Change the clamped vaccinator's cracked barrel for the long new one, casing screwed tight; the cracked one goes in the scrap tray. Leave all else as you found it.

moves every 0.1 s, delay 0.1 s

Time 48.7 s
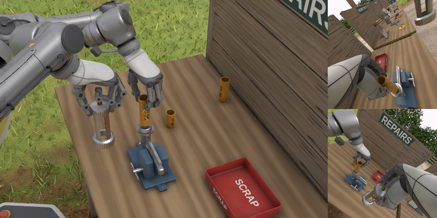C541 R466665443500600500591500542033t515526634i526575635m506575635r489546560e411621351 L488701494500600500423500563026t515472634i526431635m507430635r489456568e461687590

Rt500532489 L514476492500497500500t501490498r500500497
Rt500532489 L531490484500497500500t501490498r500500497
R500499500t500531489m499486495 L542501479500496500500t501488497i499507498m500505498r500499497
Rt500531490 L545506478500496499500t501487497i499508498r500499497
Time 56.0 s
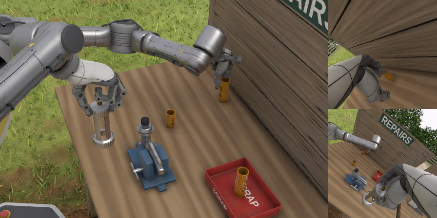C541 R466665443500600500591500542033t514526634i526575635m507575635r489546560e411621351 L551725553500600500467500406050t513482634i526416636m507417635r489457571e468697573

Rt501531490 L510507534500482500500
Rt501531490 L509506528501486500500
Rt501531490 L507504520501490499500
Rt501531490 L503502511501494499500
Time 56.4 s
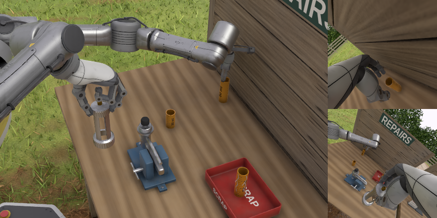C541 R466665443500600500591500542033t514526634i526575635m507575635r489546560e411621351 L555728565500600500488500401050t513482634i526416636m507417635r489457571e470695570

Rt501531490 L500500504
Rt501531490
Rt501531490
Rt501531490
Rt501531490
Rt501531490
Rt501531490 L499499499
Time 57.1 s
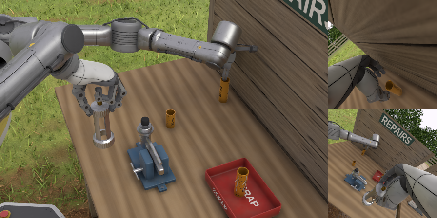C541 R466665443500600500591500542033t514526634i526575635m507575635r489546560e411621351 L556729566500600500490500401050t513482634i526416636m507417635r489457571e470695569

Rt501531490
Rt501531490
Rt501531490
Rt501531490 L498499500
Rt501531490 L498502500t500497500i500503500m500502500
Rt501531490 L498509500t501495500i500506500m500505500
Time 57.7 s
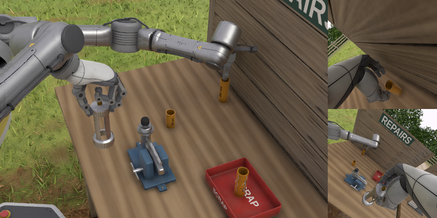C541 R466665443500600500591500542033t514526634i526575635m507575635r489546560e411621351 L556729566500600500490500401049t513482634i526417636m507417635r489457571e470695569

Rt501531490 L499517500t501495500i500506500
Rt501531490 L499521500t501496500i500506500m500505500
Rt501531490 L498521500t501496500i500506500m500505500
Rt501531490 L498518500t501496500i500506500
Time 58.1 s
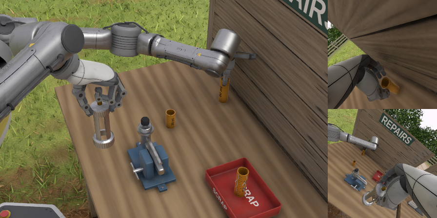C541 R466665443500600500591500542033t514526634i526575635m507575635r489546560e411621351 L556736566500600500490500401037t514477634i526424636m507423635r489457571e469698569

Rt501531490 L498513501t501496500i500506500m500505500
Rt501531490 Lt501496500i500506500m500504500
Rt501531490 L499500500t501496500i500506500m500505500
Rt501531490 Lt500501500i500501499m500505500
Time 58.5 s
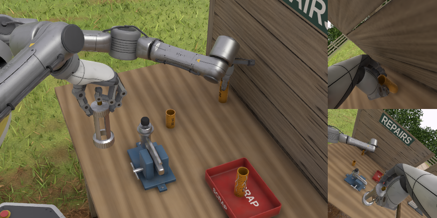C541 R466665443500600500591500542033t514526634i526575635m507575635r489546560e411621351 L556741566500600500490500401027t515473634i526430636m507429635r489457571e468701569

Rt501531490 Lm500505500
Rt501531490 Lt500497499i499504499m500500499
Rt501531490 Lt501489498i499507499m500501499r500500499
Rt501531490 Lt501486498i499508499m500502499r500500497
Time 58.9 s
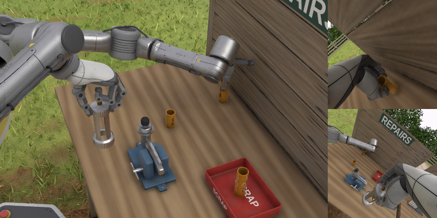C541 R466665443500600500591500542033t514526634i526575635m507575635r489546560e411621351 L556741566500600500490500401026t515474634i526432636m507431635r489457571e468701569

Rt501531490 Lt501487498m500504499
Rt501531490 L497495500t501488498r500500497
Rt501531490 L495484499t501488497i498508497r500500497
Rt501531490 L492473498500503500500t501488497i498509497r500500497
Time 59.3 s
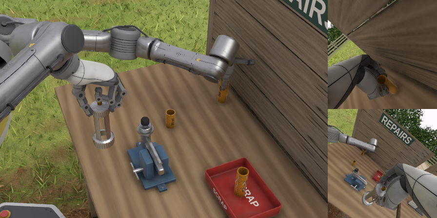C541 R466665443500600500591500542033t514526634i526575635m507575635r489546560e411621351 L555738565500600500490500401025t515472634i526432636m507431635r489456567e468701569

Rt501531490 L488468496500510500500t501488497r500500497e495490518
Rt501531490 L484468494500516500500t501486496m500505498r500499497e491490526
Rt501531490 L481468493499518501500t501485496i498510497r500499497e489490527
Rt501531490 L481469492499519501500t501485496r500499497e489484527
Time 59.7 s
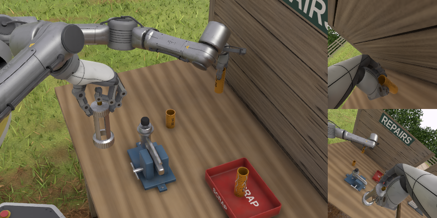C541 R466665443500600500591500542033t514526634i526575635m507575635r489546560e411621351 L549725563501600500470501405024t515472634i526432636m507431635r489456563e465697580

Rt501531490 L481471490500519501500t501485496r500499498e489474528
Rt501531490 L480473488500519501500t501485496e488470527
Rt501531490 L480476484499519501500t501485496r500498499e488468524
Rt501531490 L480479481499519501500t501485497e490468519
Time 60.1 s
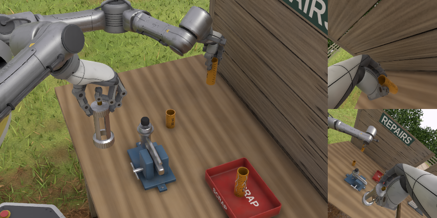C541 R466665443500600500591500542033t514526634i526575635m507575635r489546560e411621351 L541714558501600501444501417024t515472634i526432636m507431635r489454561e459685592

Rt501531490e502501500 L479482478499519500500t501485497e489468516
Rt501531490e502500500 L479484475499519500500t501485496e490472513
Rt501531490 L478486473499519501500t501485496e493482508
Rt501531490 L479487472499519501500t501485496e496491504
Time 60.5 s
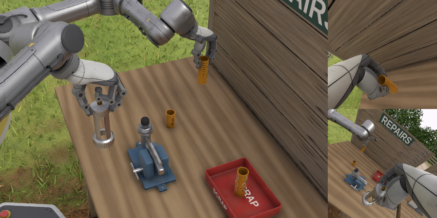C541 R466665443500600500591500542033t514526634i526575635m507575635r489546560e411621351 L532707548501600501424501436024t515472634i526432636m507431635r489453560e455674599

Rt501531490 L479488471499519501500t501485496
Rt501531490 L479487472499518501500t501485496
Rt501531490 L479487471499519501500t501485496
Rt501531490 L479487471500519500500t501485496
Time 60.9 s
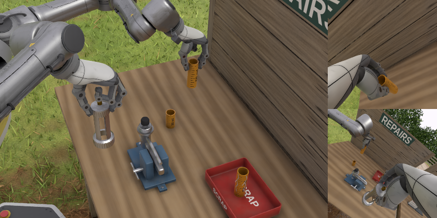C541 R466665443500600500591500542033t514526634i526575635m507575635r489546560e411621351 L523702536500600500409500459024t515472634i526432636m507431635r489453560e454671600

Rt501531490 L479488472500519500500t501485497
Rt501531490 L479488472499518501500t501485497
Rt501531490 L479488472499518501500t501485496
Rt501531490 L479489472500519500500t501485496e502495497
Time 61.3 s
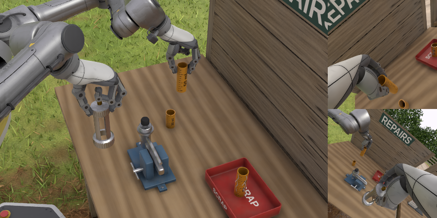C541 R466665443500600500591500542033t514526634i526575635m507575635r489546560e411621351 L514697524500600500401500486024t515472634i526432636m507432635r489453560e454669600

Rt501531490 L478490472499519500500t501485496e501494498
Rt501531490 L477491472499519501500t501485496
Rt501531490 L477492473500519501500t501485496
Rt501531490 L476494473500518500500t501485496
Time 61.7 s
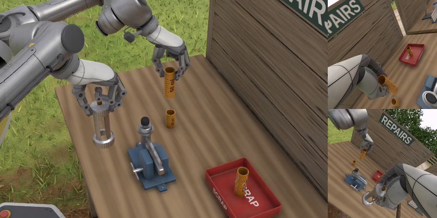C541 R466665443500600500591500542033t514526634i526575635m507575635r489546560e411621351 L504693512500600501401500514024t515472634i526432636m507431635r489453560e455667599

Rt501531490 L475495473499518500500t501485497e506505493
Rt501531490 L475496473499519501500t501485497e507508493
Rt501531490 L475496474499519501500t501485497e507505491
Rt501531490 L477499475499518500500t501485496
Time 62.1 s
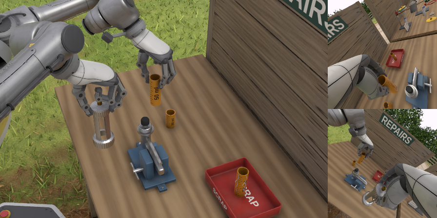C541 R466665443500600500591500542033t514526634i526575635m507575635r489546560e411621351 L494692500500600500409500541024t515472634i526432636m507432635r489453560e457669595

Rt501531490 L482504481500517500500t501485496
Rt501531490 L487510487500516501500t501485496
Rt501531490 L493514494499512501500t501485497i499511497
Rt501531490 L497512499499508500500t501485497
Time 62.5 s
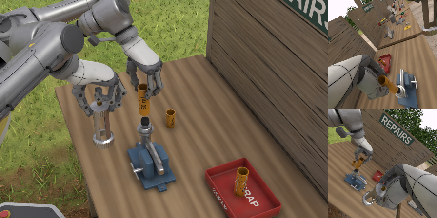C541 R466665442500600500591500542033t514526634i526575635m507575635r489546560e411621351 L488696494500600500421500561024t515472634i526432636m507431635r489453560e458672595

Rt501531490 L499506501500504500500t501485497
Rt501531490 Lt501485496
Rt501531490 Lt501485496
Rt501531490 Lt501485496
Rt501531490 L500501500t501485496
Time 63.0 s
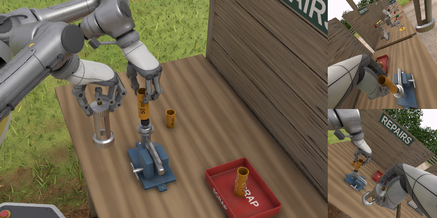C541 R466665442500600500591500542033t514526634i526575635m507575635r489546560e411621351 L488698494500600500423500564024t515472634i527432636m507432635r489453560e458674595

Rt501531490 L500504500t501485497
Rt501531490 L500507500t501485497
Rt501531490 L500509500t501485497
Rt501531490 L500509500t501485496
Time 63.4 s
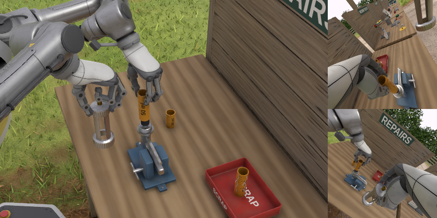C541 R466665443500600500591500542033t514526634i526575635m507575635r489546560e411621351 L488700494500600500423500564024t515472635i527432636m507432635r489453560e458676595

Rt501531490 L499509500t501485496
Rt501531490 L498511500t501485496m499504499
Rt501531490 L499512500t501485496
Rt501531490 L499510500t501485496
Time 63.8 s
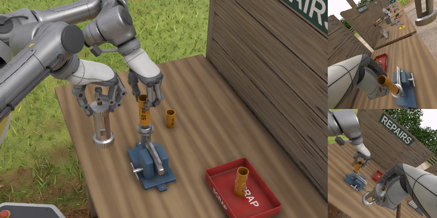C541 R466665443500600500591500542033t514526634i526575635m507575635r489546560e411621351 L489705494500600500423500563024t515472634i527432636m507432635r489453560e458679596

Rt501531490 L499505500t501485496i497511496
Rt501531490 Lt501485497
Rt501531490 Lt501485497
Rt501531490 Lt501485497
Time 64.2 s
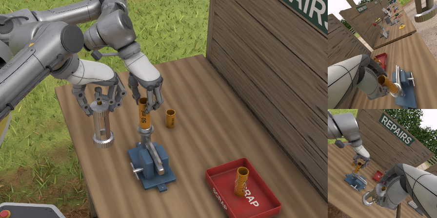C541 R466665443500600500591500542033t514526634i526575635m507575635r489546560e411621351 L489706494500600500423500564024t515472634i526432636m506432635r489453560e457680596

Rt501531490 L499499500t501485496
Rt501531490 Lt501485496
Rt501531490 Lt501484496
Rt501531490 Lt501485496
Rt501531490 Lt501485496
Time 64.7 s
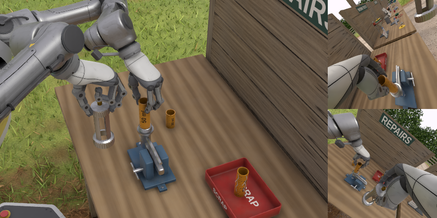C541 R466665443500600500591500542033t514526634i526575635m507575635r489546560e411621351 L489706494500600500423500564024t515473634i526432635m506432635r489453560e458680596

Rt501531490 Lt501485497
Rt501531490 L499499500t501485497m501503499
Rt501531490 Lt501485497
Rt501531490 Lt501488497i498509497m500502499
Rt501531490 Lt500495499i499503499m499501500
Rt501531490 Lt500501500i500499500m499500500
Rt501531490 Lm500499500
